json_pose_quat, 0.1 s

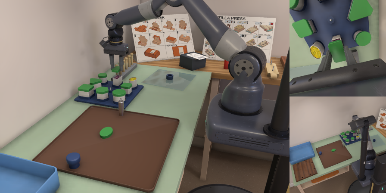R 643 -125 106, 0 0 -100, 100 0 0, 35. Base. Camera 112 972 537, 30 -85 -44, -94 -33 0
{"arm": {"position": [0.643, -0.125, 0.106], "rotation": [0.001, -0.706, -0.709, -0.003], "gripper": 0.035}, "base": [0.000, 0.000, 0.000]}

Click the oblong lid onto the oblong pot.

{"arm": {"position": [0.643, -0.128, 0.101], "rotation": [-0.001, -0.705, -0.709, -0.002], "gripper": 0.022}}
